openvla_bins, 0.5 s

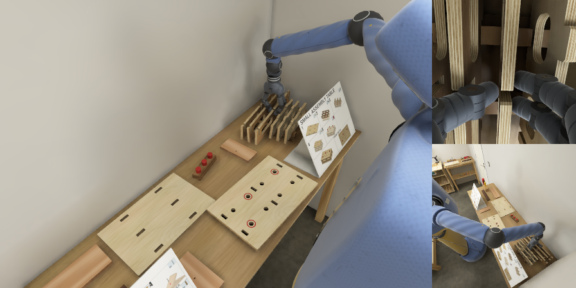R 313 -186 1646, 11 77 63, 84 27 -48, 13, tips 0 -17 176, 15 18 178, -15 18 178. Base. Camera 1083, -5 -74 -67

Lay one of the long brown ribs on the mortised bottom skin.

128 128 128 128 128 128 0 128 144 121 128 116 123 128 116 123 128 128 128
